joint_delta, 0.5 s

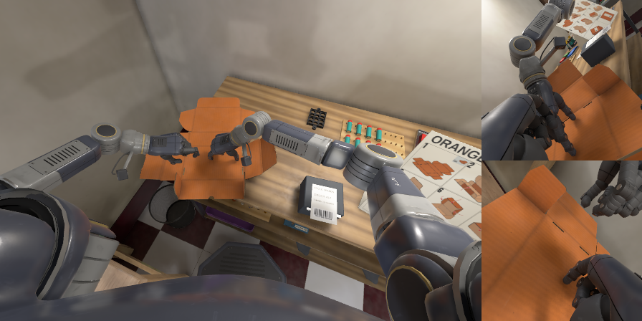R joints 9 60 -87 68 82 -48 -45, 466 112 16, 11 2 -99, -7 100 1, 60, tips 14 -6 124, 14 94 125, 6 44 73, -10 41 64, -21 40 58. L joints 82 72 -111 92 138 -53 -99, 408 217 86, 17 -38 -91, -18 90 -41, 29, tips 16 -16 107, 16 -78 107, 6 -43 74, -10 -40 66, -21 -39 60. Torso joints 607. Base. Head 6 59. Camera 95 7 632, 51 5 -86, 10 -99 0

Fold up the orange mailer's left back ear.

R497485498478506506474485t500504501i501500500m500500500r500500499l500500500 L353546552254511404489500t500500500i500500500m500500501r500500501l500500499 T498 B500500500
